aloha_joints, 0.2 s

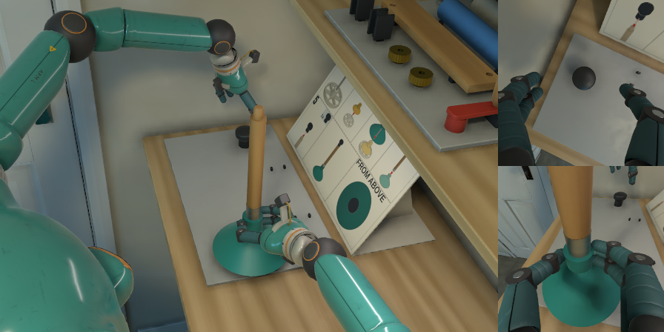R joints 85 57 -78 105 125 -17 42, 492 51 100, 15 90 -41, 99 -17 0, 31, tips 0 -27 145, 12 22 146, -12 20 146. L joints 116 60 -112 62 107 -57 112, 693 343 120, 36 7 -93, -1 -100 -8, 107, tips 0 63 146, 12 -62 147, -12 -61 147. Torso joints 453. Base. Camera -92 -597 944, 51 59 -63, 77 -63 3
[2.022, 1.040, -1.951, 1.080, 1.876, -1.002, 1.950, 0.85, 0.000, 0.063, 0.146, 0.012, -0.062, 0.147, -0.012, -0.061, 0.147, 1.477, 0.988, -1.357, 1.837, 2.178, -0.290, 0.741, 0.25, 0.000, -0.027, 0.145, 0.012, 0.022, 0.146, -0.012, 0.020, 0.146, 0.453, 0.000, 0.000, 0.000]

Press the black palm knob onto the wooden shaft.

[2.004, 1.034, -1.946, 1.054, 1.884, -0.988, 2.090, 0.85, 0.000, 0.063, 0.146, 0.012, -0.062, 0.146, -0.012, -0.062, 0.147, 1.475, 0.986, -1.356, 1.836, 2.178, -0.292, 0.737, 0.13, 0.000, -0.003, 0.136, 0.012, 0.001, 0.138, -0.012, 0.002, 0.139, 0.453, 0.000, 0.000, 0.000]
